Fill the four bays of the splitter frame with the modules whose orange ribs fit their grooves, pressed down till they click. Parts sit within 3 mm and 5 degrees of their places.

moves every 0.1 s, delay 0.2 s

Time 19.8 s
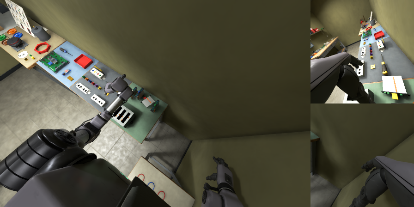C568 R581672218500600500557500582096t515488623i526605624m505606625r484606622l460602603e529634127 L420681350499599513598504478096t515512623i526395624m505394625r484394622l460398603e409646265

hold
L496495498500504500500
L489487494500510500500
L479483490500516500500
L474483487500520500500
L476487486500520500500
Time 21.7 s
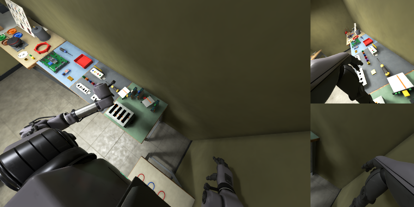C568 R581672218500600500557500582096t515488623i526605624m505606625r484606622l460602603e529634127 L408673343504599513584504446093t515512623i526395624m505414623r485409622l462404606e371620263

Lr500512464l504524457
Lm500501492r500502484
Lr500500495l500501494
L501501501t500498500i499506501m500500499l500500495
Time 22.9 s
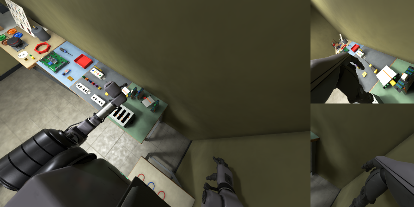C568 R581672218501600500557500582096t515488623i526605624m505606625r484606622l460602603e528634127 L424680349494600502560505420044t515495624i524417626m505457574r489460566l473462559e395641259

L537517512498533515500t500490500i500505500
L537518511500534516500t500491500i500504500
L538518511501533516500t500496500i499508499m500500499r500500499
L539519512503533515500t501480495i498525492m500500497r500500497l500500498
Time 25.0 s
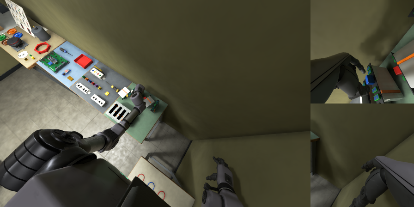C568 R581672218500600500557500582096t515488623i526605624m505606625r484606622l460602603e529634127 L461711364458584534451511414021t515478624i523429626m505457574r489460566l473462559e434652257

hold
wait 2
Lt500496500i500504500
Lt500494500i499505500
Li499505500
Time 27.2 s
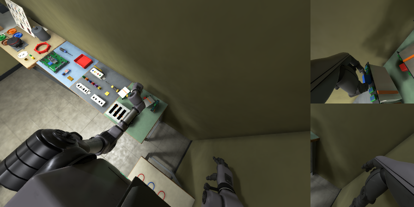C568 R581672218500600500557500582096t515488623i526605624m505606625r484606622l460602603e529634127 L458698360456582535451510414009t514471624i522438625m505456566r488459558l473462553e431652253

L471471465502499506500m500499498r500499499l500499499
L467478462502499507500
L466484460503499507500
L464489459503499507500
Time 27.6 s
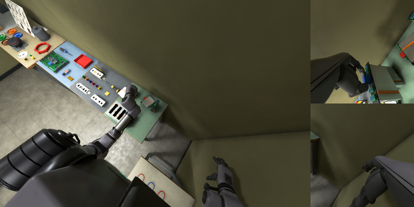C568 R581672218500600500557500582096t515488623i526605624m505606625r484606622l460602603e529634127 L447685348449578537451509413010t514471624i522438625m505456563r488458556l472461552e421652241

L464494458502499506500
L465498460502499506500
L467503461502499505500
L472508467502499504500
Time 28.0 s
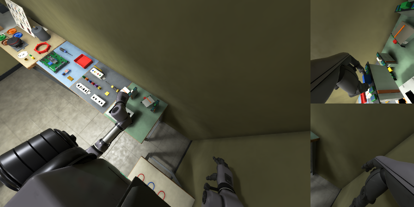C568 R581672218500600500557500582096t515488623i526605624m505606625r484606622l460602603e529634127 L432681331442572539451508413010t514471624i522438625m505455563r488458556l472460552e407645225

L478511475501499503500
L485513483500499503500
L491512489
L495510494
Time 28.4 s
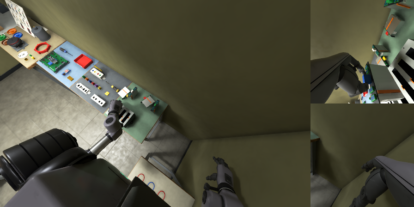C568 R581672218500600500557500582096t515488623i526605624m505606625r484606622l460602603e529634127 L421684318438567540452508413010t514471624i522438625m505455563r488458556l472460552e394636214

L497507498
L499504500
L501502500
hold
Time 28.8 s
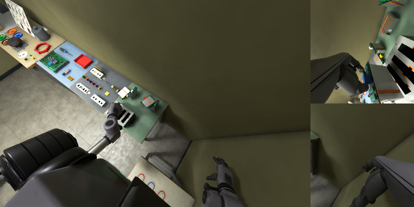C568 R581672218500600500557500582096t515488623i526605624m505606625r484606622l460602603e529634127 L419688316437567540452507413010t514471624i522438625m505455563r488458556l472460552e393634212

L500500500
hold
hold
hold
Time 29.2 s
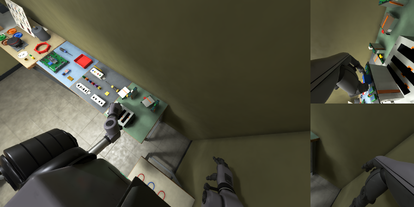C568 R581672218500600500557500582096t515488623i526605624m505606625r484606622l460602603e529634127 L419688316437567540452507413010t514471624i522438625m505455563r488458556l472460552e393634212

L500501500501499500500
L499503501
L499504500501499500500
L500504500
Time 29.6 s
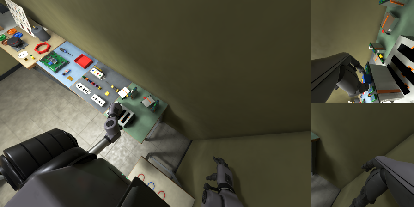C568 R581672218500600500557500582096t515488623i526605624m505606625r484606622l460602603e529634127 L419689316437567540453507412010t514471624i522438625m505455563r488458556l472460552e393634212

L503505500501499499500
L505505500
L506505500
L506504501499500500500
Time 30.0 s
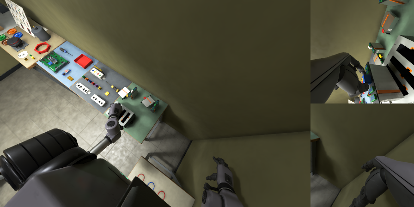C568 R581672218500600500557500582096t515488623i526605624m505606625r484606622l460602603e529634127 L419691316437567540454509412010t514471624i522438625m505455563r488458556l472460552e394635212

L501504506496499495500
L495504509493499490500
L489503510491499487500
L488502507491499487500
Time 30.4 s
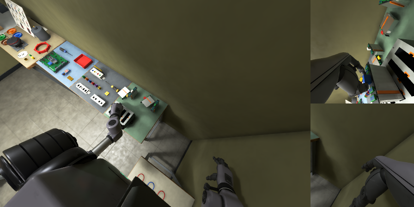C568 R581672218500600500557500582096t515488623i526605624m505606625r484606622l460602603e529634127 L421693317440571537455508411010t514471624i522438625m505455563r488458556l472460552e396636213

L492501504494499491500
hold
hold
hold
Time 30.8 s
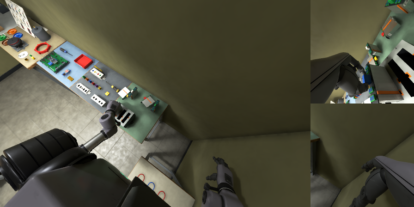C568 R581673218500600500557500582096t515488623i526605624m505606625r484606622l460602603e529634127 L417695319451582528457505410010t514471624i522438625m505455563r488458556l472460552e385632221

L496506497504500498500t504484496i499515495
L494514493506501496500t505473490i498525489m500500501r500500501
L495521493504501497500t506464484i497534482
L499524498i497534481
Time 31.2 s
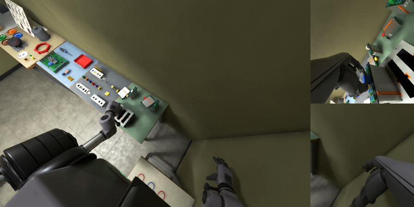C568 R581672218500600500557500582096t515488623i526605624m505606625r484606622l460602603e529634127 L416696318452582531457509410009t514471624i522438625m505455563r488458556l472460552e384632220

L501523500t506464484i497535481r500499499
L499520499m500500499l500499499
L499515500
L499513500
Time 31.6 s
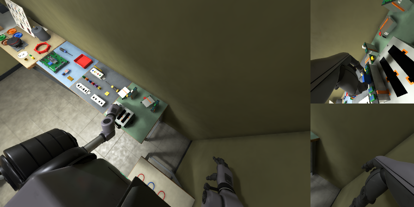C568 R581672218500600500557500582096t515488623i526605624m505606625r484606622l460602603e529634127 L416706317454582533457512411008t513469624i522438625m505455564r488457556l472460552e386632220

L499516499t506465484
L498518500
L498518500
L498520499
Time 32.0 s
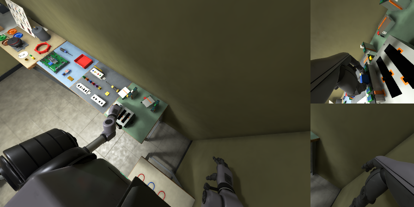C568 R581673218500600500557500582096t515488623i526605624m505606625r484606622l460602603e529634127 L416709317454582534457513411007t509469623i522439625m505455563r488457556l472459551e388634220

L497518499
L497520499
hold
L497513499
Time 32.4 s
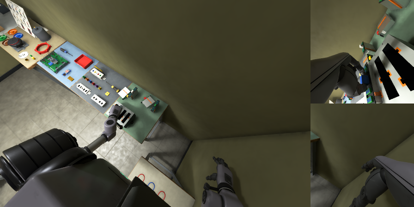C568 R580673218500600500557500582096t515488623i526605624m505606625r484606622l460602603e529634127 L417711318454582535457514411008t508471623i521442624m505455563r488457556l472459551e390635220

hold
hold
L497502499
L497498499
L498498499
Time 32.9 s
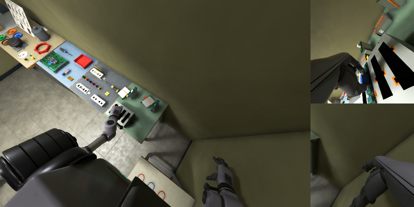C568 R581672218500600500557500582096t515488623i526605624m505606625r484606622l460602603e529634127 L416714317454582534457513411008t509471623i522441624m505455563r488457556l472459551e390636221

hold
L498499500
hold
Lt506472490i498526487
L498499500499500499500t502490498i499509497
L498500500498500498500t500501500i500499500
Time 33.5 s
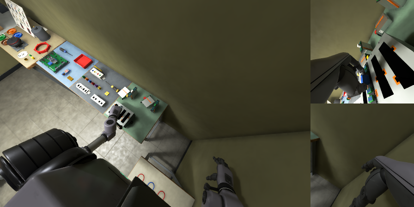C568 R581672218500600500557500582096t515488623i526605624m505606625r484606622l460602603e529634127 L416714317454583533457512410008t510470624i522440625m505455563r488457556l472459551e389635221

L498500500499500500500
L498498500501500502500
L500489500t500501500i500499500
L504480503500501500500t500503500i500498500
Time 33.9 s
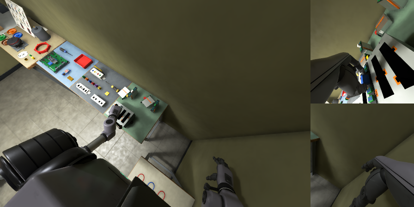C568 R581672218500600500557500582096t515488623i526605624m505606625r484606622l460602603e529634127 L416714317456584532457512410010t510472624i522438625m505455563r488457556l472459551e389635221

L517480514496502495500t502507500i501494500m500501503r500501503l500501502
L531487526493504491500t503507500i501492500m500501507r500503506l501502505
L540496534490505487500t504504500m500502507r500503506l501503505
L539503533488506486500m500500506r500502506l500502506
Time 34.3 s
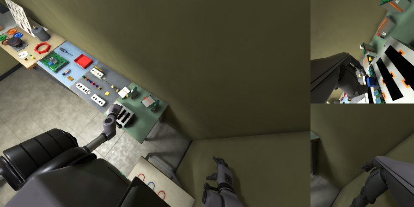C568 R581673218500600500557500582096t515488623i526605624m505606625r484606622l460602603e529634127 L419708319457585532456511411015t510475624i522435625m505456563r488457556l472460551e388635221

L538508533486506485500m500500505r500500505
L537509531485507484500l500500503
L537511530484507484500r500500502
L537512532484507484500t501499500m500500501
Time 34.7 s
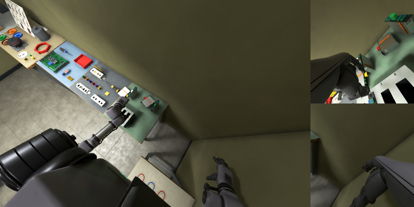C568 R581672218500600500557500582096t515488623i526605624m505606625r484606622l460602603e529634127 L435708333477595520451506413022t514479624i523429625m505457571r489460564l473463558e396643234

L540514535483507483500
L542515536482507483500
L542517536483506485500
L540517533486505488500
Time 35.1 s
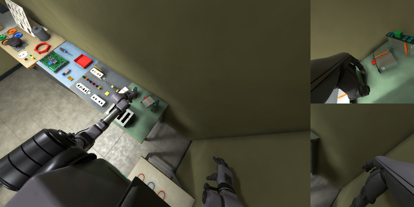C568 R581672218500600500557500582096t515488623i526605624m505606625r484606622l460602603e529634127 L452714346500600498443499418021t515479624i523429625m505457574r489460566l473462559e405646255

L532514525490504492500
L521510516494503495500
L508507506
hold
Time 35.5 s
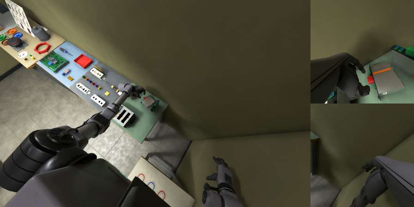C568 R581672218501600500557500582096t515488623i526605624m505606625r484606622l460602603e529634127 L469720358517596477436493424021t515478624i523429625m505457574r489460566l473462559e423645279

L501502499
hold
hold
hold
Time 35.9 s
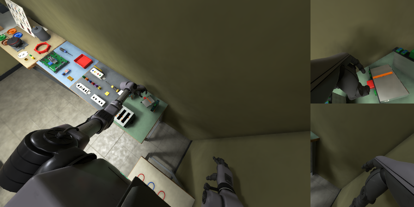C568 R581672218500600500557500582096t515488623i526605624m505606625r484606622l460602603e529634127 L471722360518595475435493424021t515478624i523429625m505457574r489460566l473462559e426643282

hold
L500510499
L501520499499499500500
L502525499
L502523499
